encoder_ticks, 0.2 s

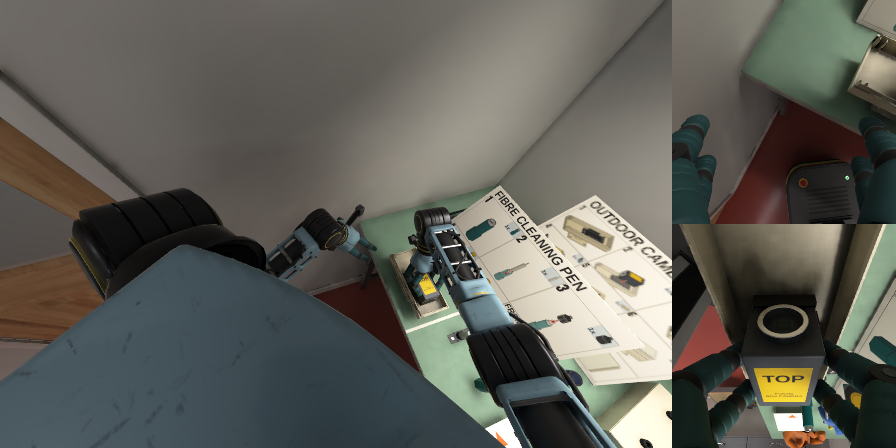R joints 42 -12 -56 42 24 -106 79, 419 -39 90, -26 -38 -89, 83 -56 -1, 42, tips 19 -29 131, 19 29 131, -19 29 131, -19 -29 131. L joints -27 8 -7 131 1 -73 94, 381 201 149, 50 -6 -87, -12 -99 0, 112, tips 19 66 131, 19 -66 131, -19 -66 131, -19 66 131. Torso joints 915. Base. Head 39 59. Camera 106 43 750, 40 33 -85, 63 -78 0
2531,1908,1416,2525,2317,845,2949,42,19,-29,131,19,29,131,-19,29,131,-19,-29,131,1744,2137,1963,3539,2062,1213,3122,112,19,66,131,19,-66,131,-19,-66,131,-19,66,131,915,0,0,2048,2492,2715

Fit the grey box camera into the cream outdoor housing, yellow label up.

2533,1904,1416,2516,2317,848,2947,45,19,-32,131,19,32,131,-19,32,131,-19,-32,131,1744,2137,1963,3538,2062,1213,3122,112,19,66,131,19,-66,131,-19,-66,131,-19,66,131,915,0,0,2048,2492,2715
